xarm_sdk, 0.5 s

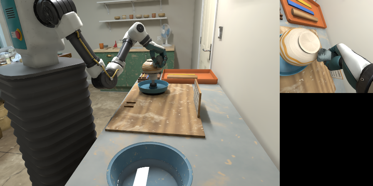R 430 -379 193, -13 -26 -96, 87 -49 1, 0, tips 15 47 121, 22 60 125, 4 55 124, -13 51 122, -28 54 109. Base. Camera -406 -890 412, 73 58 -36, 60 -80 -5
arm.set_servo_cartesian([430.4, -379.1, 192.9, 179.2, 16.9, 60.3])
arm.set_gripper_position(0)
arm.move_thumb(15.4, 46.9, 120.7)
arm.move_index(22.2, 59.6, 125.4)
arm.move_middle(3.9, 54.7, 124.3)
arm.move_ring(-12.7, 51.5, 121.9)
arm.move_little(-28.0, 53.7, 109.3)
base.move(0.0, 0.0, 0.0)

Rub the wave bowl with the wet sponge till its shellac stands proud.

arm.set_servo_cartesian([462.2, -391.4, 190.5, 179.5, 17.0, 69.5])
arm.move_thumb(18.8, 65.4, 111.2)
arm.move_index(20.0, 42.9, 119.1)
arm.move_middle(4.4, 48.0, 121.2)
arm.move_little(-27.9, 53.7, 109.3)
base.move(-0.1, 0.2, 0.0)
